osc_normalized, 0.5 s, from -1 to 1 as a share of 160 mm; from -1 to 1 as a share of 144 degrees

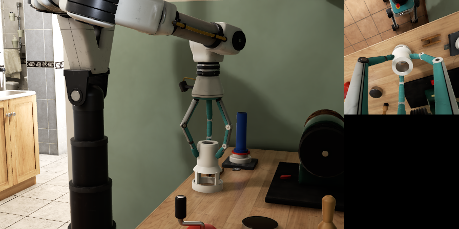R 446 -129 100, 0 0 -100, 74 67 0, 51, tips 0 -30 199, 29 16 199, -28 16 199. Camera 770 -1193 384, -37 92 -16, 93 37 0

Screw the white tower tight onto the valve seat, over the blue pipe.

[0.045, 0.385, 0.506, 0.002, 0.000, -0.021, 0.60, 0.000, 0.033, -0.015, -0.045, -0.029, -0.023, 0.042, -0.020, -0.019]
